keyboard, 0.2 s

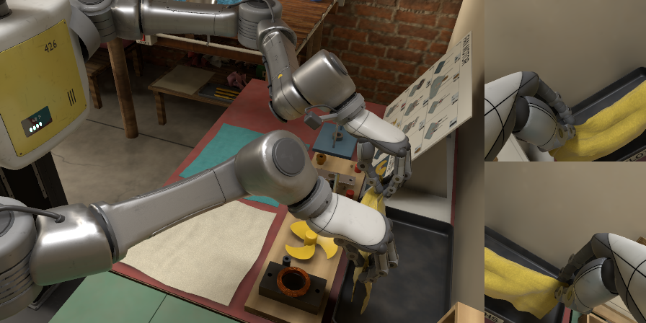R 191 535 419, 22 98 3, 91 -19 -38, 0, tips 18 45 133, 24 60 135, 6 62 136, -11 55 131. L 261 534 587, 14 98 -17, -90 19 38, 0, tips 18 -46 133, 24 -61 135, 7 -59 135, -11 -54 132. Base. Camera 677, 0 63 78, 100 -1 0

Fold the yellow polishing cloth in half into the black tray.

R> a9 r1 w3 x1 L> a8 r1 w3 B 10 0 0.0
